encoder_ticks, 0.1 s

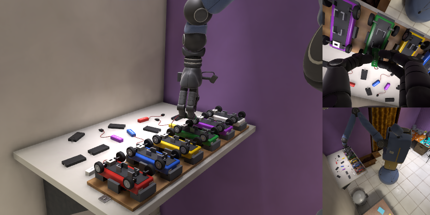R joints 26 136 -67 121 -44 20 25, 222 -807 904, 0 1 -100, 37 93 0, 11, tips 0 -19 159, 15 14 160, -15 14 160. Torso joints 588. Base. Camera 356 109 1231, -4 -95 -31, -100 3 3
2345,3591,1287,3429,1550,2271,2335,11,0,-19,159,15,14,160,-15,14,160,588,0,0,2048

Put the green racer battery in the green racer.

2366,3591,1254,3447,1555,2248,2407,0,0,-14,156,15,10,158,-15,9,158,588,0,0,2048
